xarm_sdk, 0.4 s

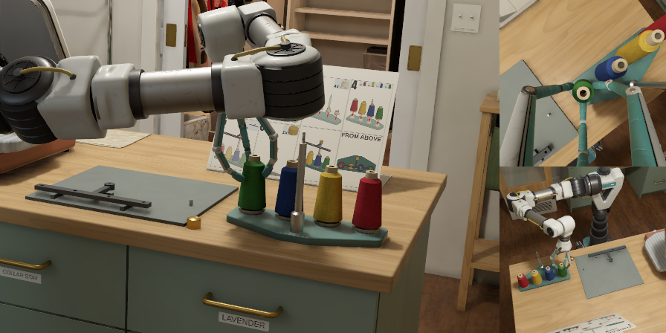R 479 -420 1000, 23 -19 -95, -91 -39 -14, 41, tips 0 -27 199, 25 14 199, -22 14 199. Base. Camera -1027 -906 1414, 92 30 -25, 32 -94 6
arm.set_servo_cartesian([478.9, -419.9, 999.6, -171.4, -15.6, -69.2])
arm.set_gripper_position(200)
arm.move_thumb(0.0, -26.6, 198.9)
arm.move_index(24.6, 13.8, 199.2)
arm.move_middle(-22.2, 13.7, 198.7)
base.move(0.0, 0.0, 0.0)

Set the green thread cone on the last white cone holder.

arm.set_servo_cartesian([479.0, -419.8, 1000.4, -171.4, -15.6, -69.2])
arm.set_gripper_position(248)
arm.move_thumb(0.0, -31.7, 199.0)
arm.move_index(28.5, 15.8, 199.5)
arm.move_middle(-26.9, 16.6, 198.8)
base.move(0.0, -0.1, 0.0)
